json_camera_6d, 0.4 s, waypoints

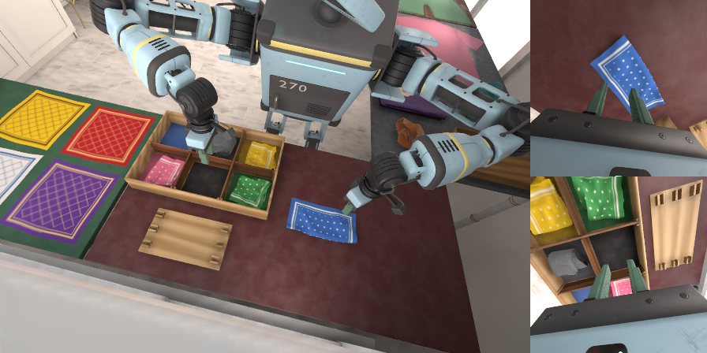R -175 -64 721, -9 57 82, -22 79 -57, 30. L 272 99 747, -11 54 84, -86 37 -35, 38. Base. Camera 793, 9 -51 -86
{"right": {"position": [-0.175, -0.064, 0.721], "rotation": [0.973, 0.226, -0.054, -0.216, 0.790, -0.573], "gripper": 0.030}, "left": {"position": [0.272, 0.099, 0.747], "rotation": [0.493, 0.758, -0.427, -0.864, 0.367, -0.346], "gripper": 0.038}, "base": [0.000, 0.000, 0.000]}

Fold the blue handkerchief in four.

{"right": {"position": [-0.326, -0.117, 0.703], "rotation": [0.971, 0.236, -0.050, -0.227, 0.823, -0.521], "gripper": 0.030}, "left": {"position": [0.241, 0.099, 0.740], "rotation": [0.096, 0.857, -0.506, -0.991, 0.037, -0.126], "gripper": 0.041}, "base": [0.000, 0.000, 0.000]}
